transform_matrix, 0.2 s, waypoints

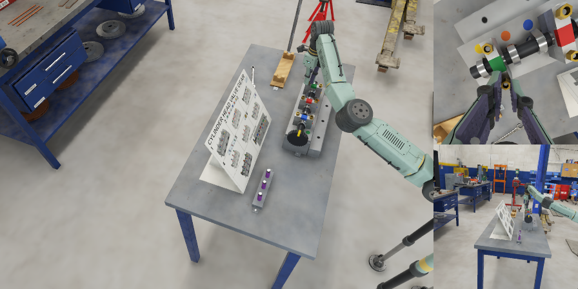R 843 -179 179, 0 0 -100, 9 100 0, 12. Base. Camera 431 861 1107, 42 -44 -80, -75 -66 -3
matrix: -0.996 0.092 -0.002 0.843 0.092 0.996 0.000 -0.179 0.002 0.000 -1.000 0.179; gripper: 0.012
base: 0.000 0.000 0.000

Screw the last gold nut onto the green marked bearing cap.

matrix: -0.871 0.491 -0.003 0.844 0.491 0.871 0.001 -0.180 0.003 0.000 -1.000 0.179; gripper: 0.007
base: 0.000 0.001 0.000
